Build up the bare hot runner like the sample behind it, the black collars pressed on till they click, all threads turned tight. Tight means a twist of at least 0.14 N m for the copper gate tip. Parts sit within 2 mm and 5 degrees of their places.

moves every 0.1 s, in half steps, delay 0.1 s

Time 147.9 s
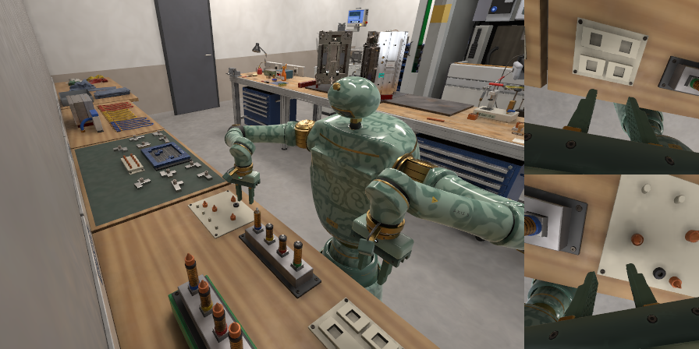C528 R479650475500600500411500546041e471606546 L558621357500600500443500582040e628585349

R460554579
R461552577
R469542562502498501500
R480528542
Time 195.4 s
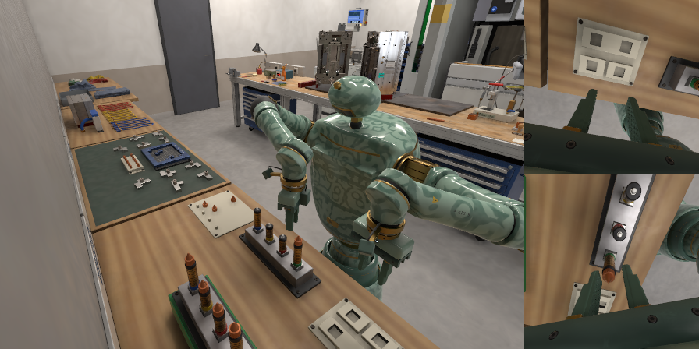C528 R516624407500600500540500592036e501558475 L558621357500600500443500582040e628585349

R440516568500462500500
R443516568502462501500
R444516566502464501500
R442516569503466499500
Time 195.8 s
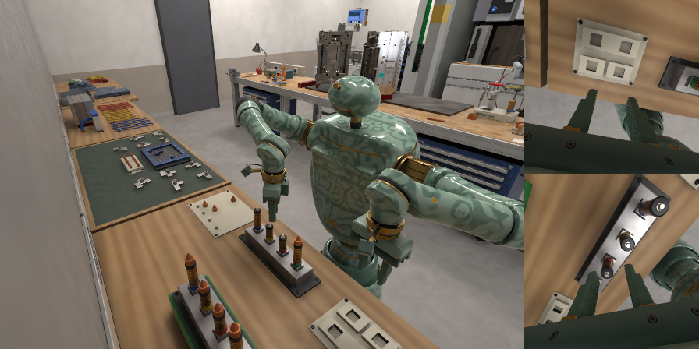C528 R504628422500600499513501599037e487561489 L558621357500600500443500582040e628585349

R439518574503466499500
R436520575502464501500
R439518570500464500500
R453516557500464500500
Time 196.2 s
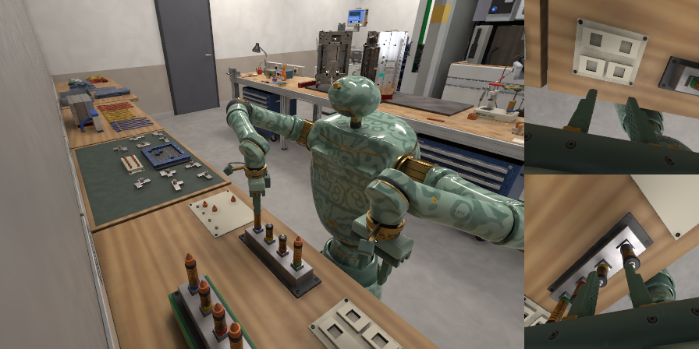C528 R490632437500600500487500599037e477567505 L558621357500600500443500582040e628585349

R464514545502464501500
R462518544502464501500
R456526550502464501500
R448534561502464501500
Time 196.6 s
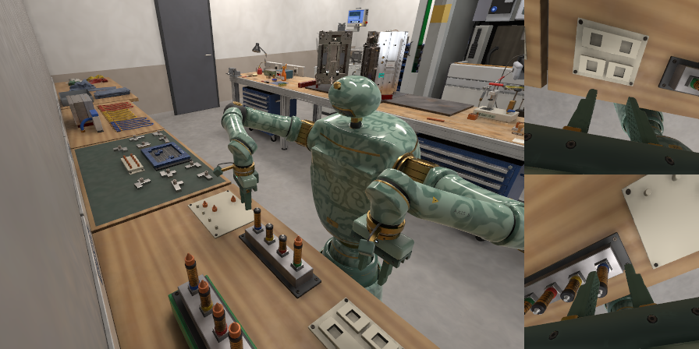C528 R481636448500600500460500592037e472574518 L558622357500600500443500582040e628585349

R439538570500466500500
R438540572500466500500
R442540569502466501500
R444538566502464501500
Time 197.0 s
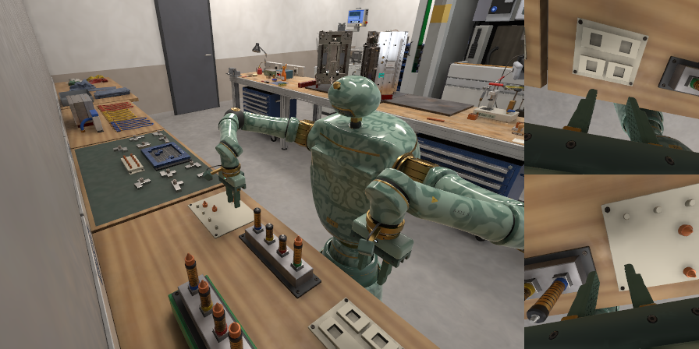C528 R469644463500600500438500578037e469584533 L558621357500600500443500582040e628585349

R444538566502464501500
R444538566499464502500
R443538565499462502500
R443538565502462501500
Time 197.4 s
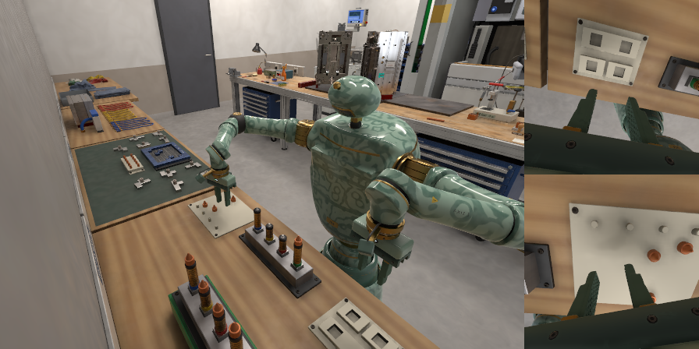C528 R457653477500600499419500559037e471593547 L558621357500600500443500582040e628585349

R447536563502464501500
R457530551500472500500
R470520536499480502500
R485510519501488503500
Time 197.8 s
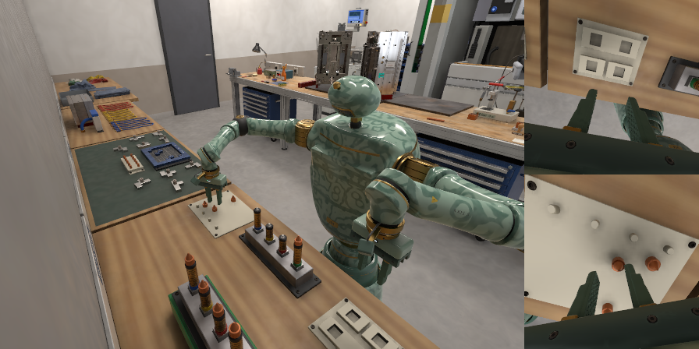C528 R447660490501600500407501538037e474598555 L558621357500600500443500582040e628585349

hold
hold
hold
hold
hold
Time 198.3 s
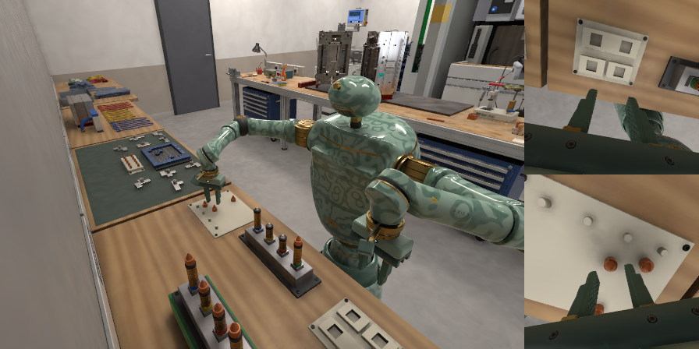C528 R445661491500600500406500535037e475599557 L558621357500600500443500582040e628585349

hold
R501498498
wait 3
R502516501
R502532501
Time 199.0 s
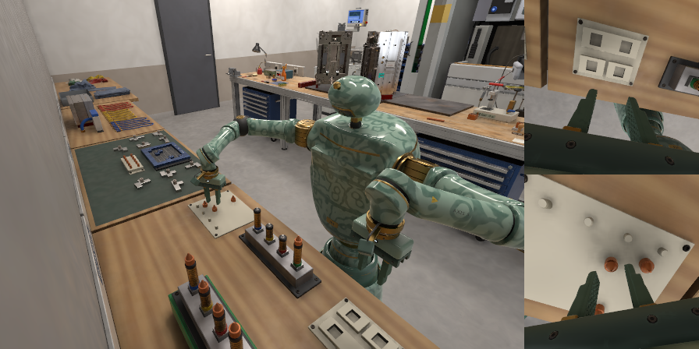C528 R445661491500600500406500535037e474599557 L558621357500600500443500582040e628585349

R502540501
R502536501
R502524501
R500510500
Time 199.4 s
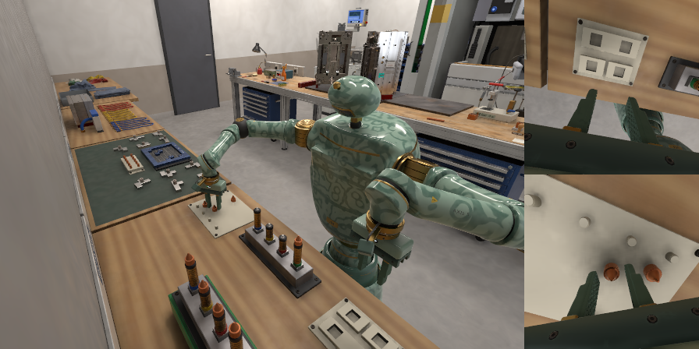C528 R446669491500600500406500535037e474602556 L558621357500600500443500582040e628585349

R500504500
hold
hold
R502498501500500500464
